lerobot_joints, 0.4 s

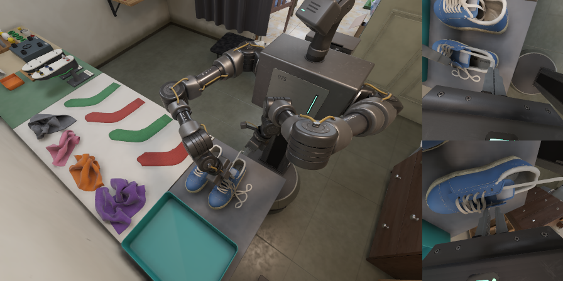R joints 87 19 -91 92 -70 21 74, 475 -37 116, -31 39 -87, -95 -10 29, 12. L joints 107 -13 -104 132 -70 -19 147, 332 -53 139, 27 -23 -93, -96 -8 -26, 0. Torso joints 720. Base. Camera 767 147 920, -41 -39 -83, -65 76 -4
{"right_j1.pos": 86.6, "right_j2.pos": 18.7, "right_j3.pos": -91.2, "right_j4.pos": 91.6, "right_j5.pos": -70.4, "right_j6.pos": 20.8, "right_j7.pos": 73.5, "right_grip.pos": 11, "left_j1.pos": 107.4, "left_j2.pos": -12.6, "left_j3.pos": -103.8, "left_j4.pos": 132.2, "left_j5.pos": -70.3, "left_j6.pos": -19.3, "left_j7.pos": 146.8, "left_grip.pos": 0, "t1.pos": 719.5, "forward.pos": 0.0, "left.pos": 0.0, "turn_left.pos": 0.0}

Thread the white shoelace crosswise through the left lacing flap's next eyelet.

{"right_j1.pos": 96.2, "right_j2.pos": 10.7, "right_j3.pos": -103.5, "right_j4.pos": 90.4, "right_j5.pos": -71.8, "right_j6.pos": 24.9, "right_j7.pos": 77.3, "right_grip.pos": 11, "left_j1.pos": 107.5, "left_j2.pos": -12.6, "left_j3.pos": -103.7, "left_j4.pos": 132.1, "left_j5.pos": -70.3, "left_j6.pos": -19.2, "left_j7.pos": 146.7, "left_grip.pos": 0, "t1.pos": 718.7, "forward.pos": 0.0, "left.pos": 0.0, "turn_left.pos": 0.0}
